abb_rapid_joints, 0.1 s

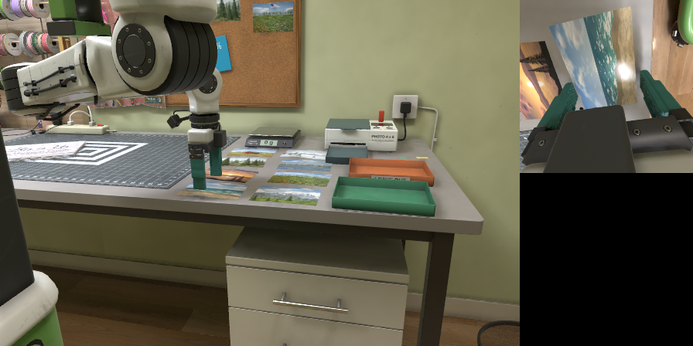R joints -76 81 95 126 -79 -91 40, 641 76 784, 0 0 -100, -100 1 0, 94. Torso joints 270. Camera -177 -257 1060, 93 23 -29, 24 -97 -2
MoveAbsJ [-76.4,80.8,95.3,126.4,-79.3,-91.4,40.5], vmax, fine, tool0;
g_MoveTo 94.0;
Set_torso [270.1];

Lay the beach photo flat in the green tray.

MoveAbsJ [-76.2,80.3,95.7,126.4,-78.6,-91.3,39.6], vmax, fine, tool0;
